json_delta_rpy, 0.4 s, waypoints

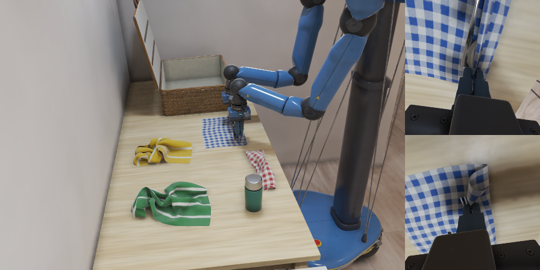R 438 -206 42, -1 0 -100, -100 0 1, 2. L 433 -37 42, 0 0 -100, -100 -1 0, 7. Base. Camera 675 1417 926, -4 -86 -52, -99 9 -6

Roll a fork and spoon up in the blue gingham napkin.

{"right": {"position": {"x": -0.4, "y": -0.5, "z": -0.3}, "rotation": {"roll": -0.1, "pitch": 0.0, "yaw": 0.0}, "grip": 0.25}, "left": {"position": {"x": 0.2, "y": 0.2, "z": -0.3}, "rotation": {"roll": 0.1, "pitch": 0.0, "yaw": 0.0}, "grip": 0.23}, "base": {"forward": 0.1, "left": -0.1, "turn_left": 0.0}}
